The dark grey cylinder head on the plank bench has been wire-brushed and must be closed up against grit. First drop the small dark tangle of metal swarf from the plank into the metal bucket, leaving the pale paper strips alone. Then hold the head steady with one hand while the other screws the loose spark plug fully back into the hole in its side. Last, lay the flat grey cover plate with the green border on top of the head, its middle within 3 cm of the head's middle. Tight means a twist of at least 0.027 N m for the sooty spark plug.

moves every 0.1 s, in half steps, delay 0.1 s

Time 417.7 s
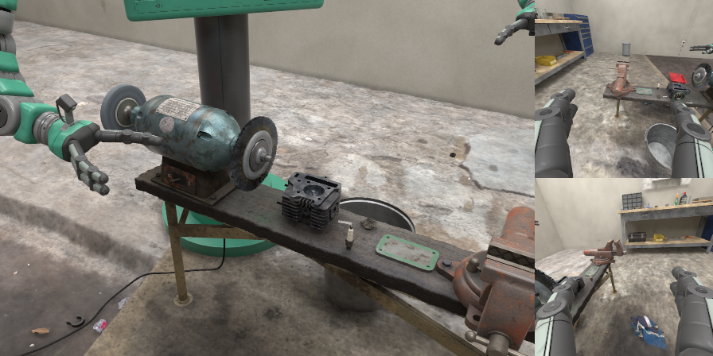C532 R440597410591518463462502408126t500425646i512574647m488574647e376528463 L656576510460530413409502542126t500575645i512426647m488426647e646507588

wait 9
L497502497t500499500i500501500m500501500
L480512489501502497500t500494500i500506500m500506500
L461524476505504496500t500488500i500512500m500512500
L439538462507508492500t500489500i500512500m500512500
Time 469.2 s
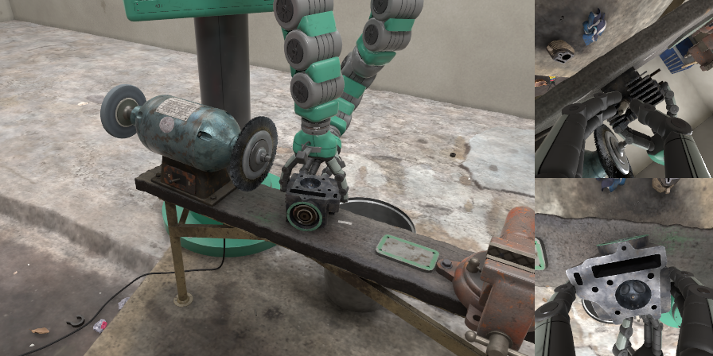C532 R524641454502600499409502541121t500429646i512566647m488569647e503517479 L529649476474526407570439464019t500520645i512486646m488481647e573575528

L498500501507494525500i500496501
L496502502518482569500
L495502503527472602500
L495500503532468613500
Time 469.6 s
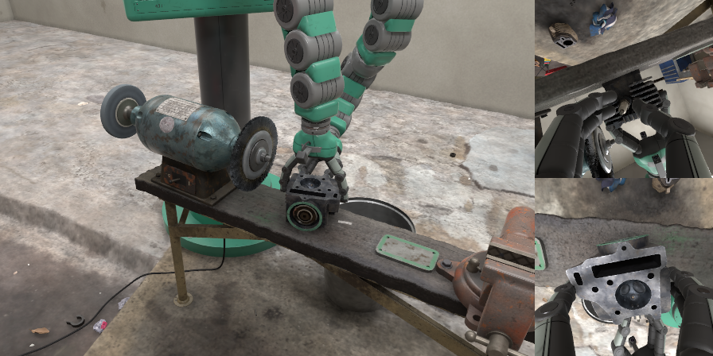C532 R524641454502600499409502541121t500429646i512566647m488569647e503517479 L529650477474526407592477468021t500520645i512482646m488481647e573576529

L495498503534468617500
L494498501532468617500
L494498501532466617500
L496496500534466617500
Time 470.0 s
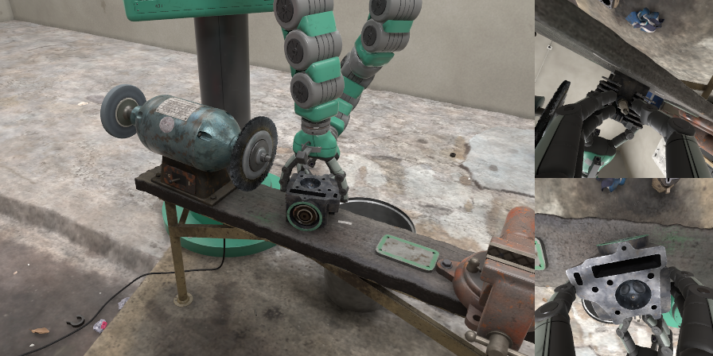C532 R524641454502600499409502541121t500429646i512566647m488569647e503517479 L527649477474526407581558493021t500520645i512482647m488481647e571576528

L498494501534468617500
L498494501532468617500
L497496499532466617500
L497494499532466617500
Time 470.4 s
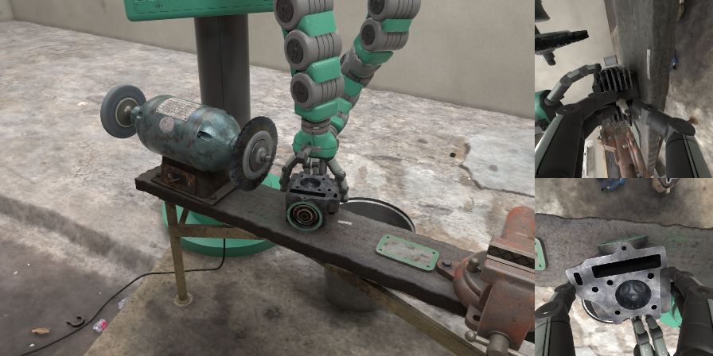C532 R524641454502600499409502541121t500429646i512566647m488569647e503517479 L527648477474526407511596524021t500520645i512482647m488481647e570575527

L499494498532468617500
L504494498532468617500
L504496498534468617500
L504496498533468615500
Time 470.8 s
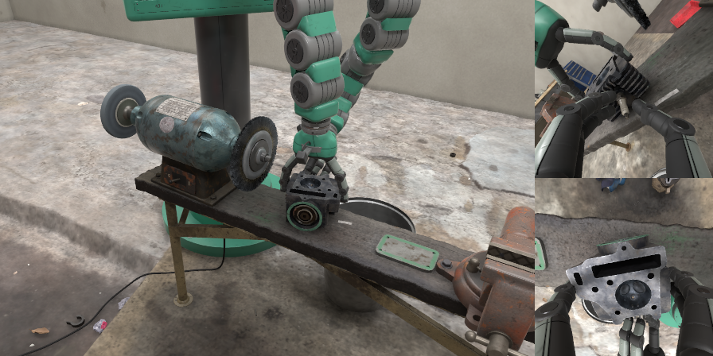C532 R524641454502600499409502541121t500429646i512566647m488569647e503517479 L527647477474526407440572536021t500520645i512482647m488481647e570574526

L505498497532468617500
L505500497532466617500
L505500497534466617500
L504500498532468617500
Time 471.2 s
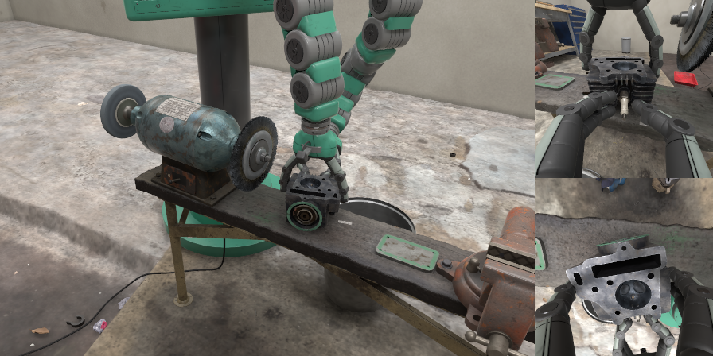C532 R524641454502600499409502541121t500429646i512566647m488569647e503517479 L528647476474526407404484522021t500520645i512482647m488481647e572573526

L506502499532468617500
L507504501534466617500
L504504500534466617500
L503506501531468616500
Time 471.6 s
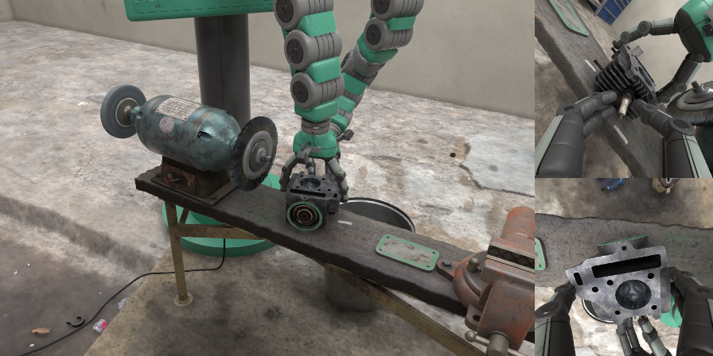C532 R524641454502600499409502541121t500429646i512566647m488569647e503517479 L529647476474526407446416491021t500520645i512482647m488481647e573574526

L501506502525474592500
L501502502514486549500
hold
hold
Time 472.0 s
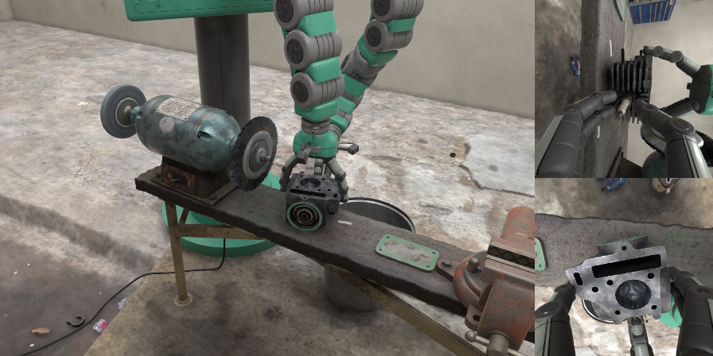C532 R524641454502600499409502541121t500429646i512566647m488569647e503517479 L530648476474526407486404477021t500520645i512482647m488481647e573575527

hold
Lt500496500i500505500m500505500
hold
Li500505500m500505500
Lt500496501i500505500m500505500
Lt500496501i500505500m500505500
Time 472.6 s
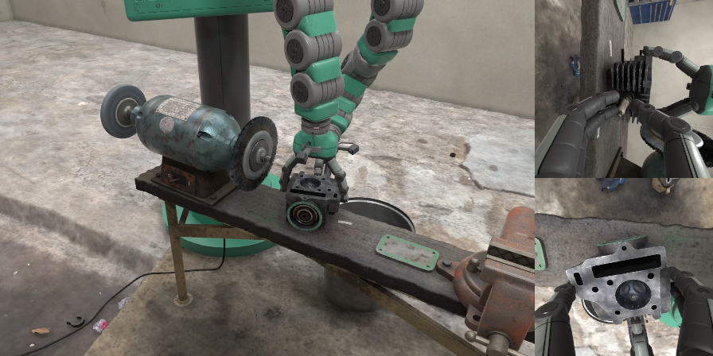C532 R524641454502600499409502541121t500429646i512566647m488569647e503517479 L530648476474526407486404477012t500516645i512487647m488486647e573575527

Lt500496500i500505500m500505500
Lt500494500i500505500m500506500
Lt500494500i500505500m500501500
Lt500495500i500504500m500500499
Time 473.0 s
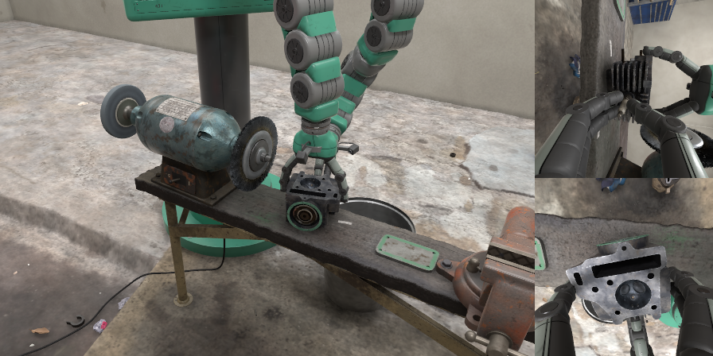C532 R524641454502600499409502541121t500429646i512566647m488569647e503517479 L530648476474526407486404477002t500511646i512492647m488490648e573575527

Lt500496498i500503499m500506498
Lt500491494i500506496m500513495
L500502500t500491494i500506496
Rt500528505i500478503m500478504 L500500500494506477500t500493496i500503498m500510496
